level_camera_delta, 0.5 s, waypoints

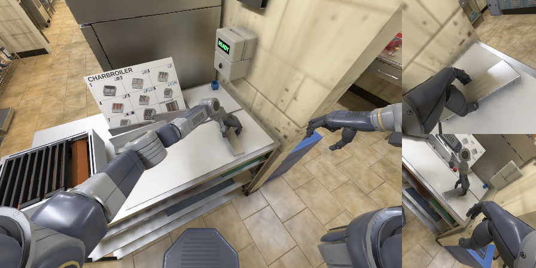R 399 410 294, 0 100 0, -65 0 76, 58, tips 15 11 125, 24 83 125, 6 84 125, -10 40 66, -21 39 59. L 150 620 481, 2 100 0, -96 2 -27, 49, tips 15 -15 124, 24 -79 125, 7 -79 125, -10 -40 60, -21 -40 54. Base. Head 0 52. Camera 647, 0 79 61, 100 0 0

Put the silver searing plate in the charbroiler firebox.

R500500500500499500499t500500500i500500500m500499500r500500500l500500500 L468466490500500500485t507442471i496534490m498532487r500499497l500499497 B500500500
